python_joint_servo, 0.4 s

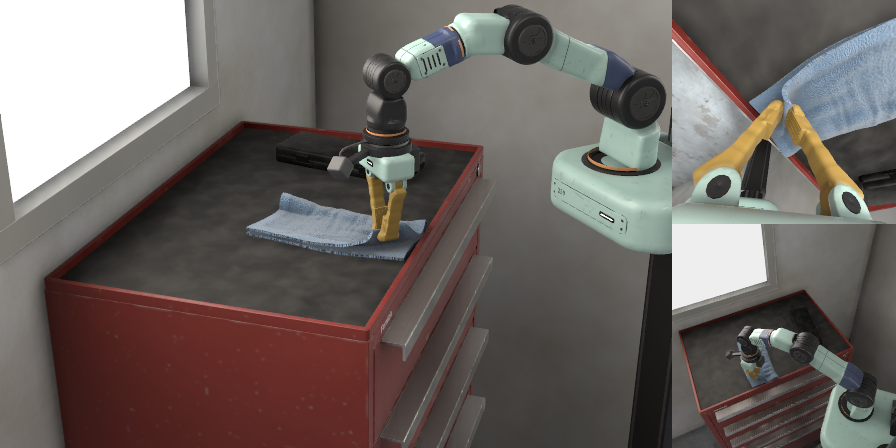R joints 4 52 57 0 72 -2, 450 -29 34, 0 0 -100, -4 -100 0, 4. Torso joints 780. Camera 1143 1235 693, -40 -82 -41, -90 44 -1
arm.servo_j([0.076, 0.900, 0.989, 0.004, 1.250, -0.039])
arm.gripper.move(0.004)
torso.move(0.780)

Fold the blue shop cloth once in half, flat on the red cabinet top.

arm.servo_j([0.076, 0.889, 1.030, 0.004, 1.221, -0.038])
arm.gripper.move(0.030)
